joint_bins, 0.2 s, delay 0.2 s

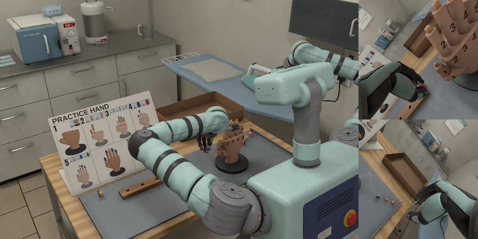R joints 95 98 -62 105 119 -85 52, 517 -364 274, 0 0 -100, 100 9 0, 28, tips 13 19 104, 18 60 105, 3 60 105. L joints 103 40 -78 108 90 -97 117, 508 -13 127, 0 0 -100, -99 12 0, 12, tips 12 -27 104, 18 -51 105, 3 -51 105. Torso joints 203. Base. Camera -397 649 881, 75 -45 -49, -53 -85 -3

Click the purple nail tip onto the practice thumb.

128 127 128 128 128 128 129 90 128 128 128 128 128 128 128 128 128 143 113 123 112 145 118 147 0 128 128 128 128 128 128 128 128 128 128 128 128 128
